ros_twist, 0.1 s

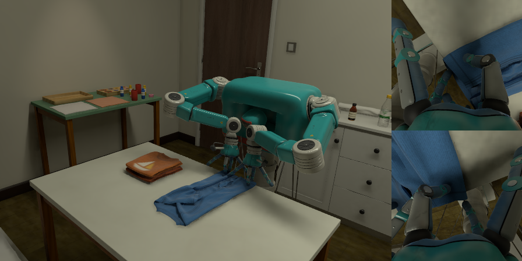R 268 -35 13, 19 6 -98, -93 -32 -20, 34, tips 0 -24 123, 96 0 108, 0 24 123, -96 0 109. L 279 94 12, 19 7 -98, 93 31 20, 34, tips 0 24 123, 92 0 112, 0 -23 123, -95 0 110. Base. Camera 1328 719 655, -70 -63 -33, -68 73 3

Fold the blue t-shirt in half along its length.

right_twist: {linear: {x: -0.005, y: 0.000, z: -0.017}, angular: {x: 0.03, y: -0.19, z: 0.01}}
right_gripper: {position: 0.034}
right_thumb: {thumb_x: 0.000, thumb_y: 0.000, thumb_z: 0.000}
right_index: {index_x: 0.000, index_y: 0.000, index_z: 0.000}
right_middle: {middle_x: 0.000, middle_y: 0.000, middle_z: 0.000}
right_ring: {ring_x: 0.000, ring_y: 0.000, ring_z: 0.000}
left_twist: {linear: {x: 0.002, y: 0.007, z: -0.009}, angular: {x: 0.03, y: -0.18, z: 0.00}}
left_gripper: {position: 0.034}
left_thumb: {thumb_x: 0.000, thumb_y: 0.000, thumb_z: 0.000}
left_index: {index_x: 0.000, index_y: 0.000, index_z: 0.000}
left_middle: {middle_x: 0.000, middle_y: 0.000, middle_z: 0.000}
left_ring: {ring_x: 0.000, ring_y: 0.000, ring_z: 0.000}
cmd_vel: {linear: {x: 0.000, y: 0.000}, angular: {z: 0.00}}
